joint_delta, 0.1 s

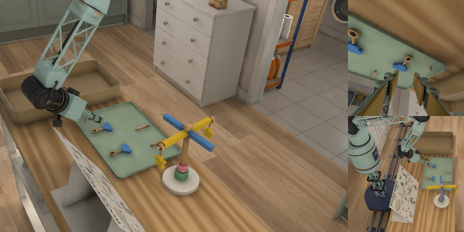R joints 7 72 142 -23 -75 -18, 648 47 86, 64 29 -71, -42 91 0, 42. Torso joints 350. Camera 195 -1042 946, 51 64 -58, 82 -57 9

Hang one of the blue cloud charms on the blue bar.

R499513494500494495500
